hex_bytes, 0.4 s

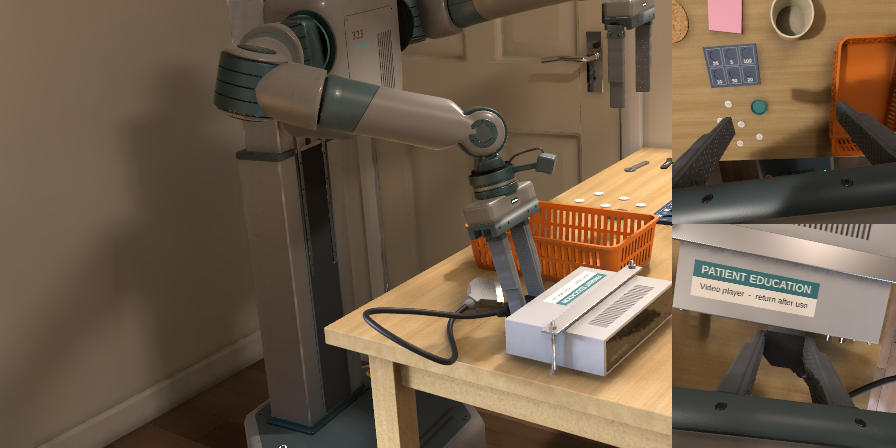R 227 553 1297, 20 97 -16, -62 0 -78, 46. L 486 334 1668, 0 100 0, -56 0 -83, 128. Camera 594, -3 30 95, 99 10 0

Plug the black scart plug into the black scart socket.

83080A80E7F9836807B718027FF800800800800000
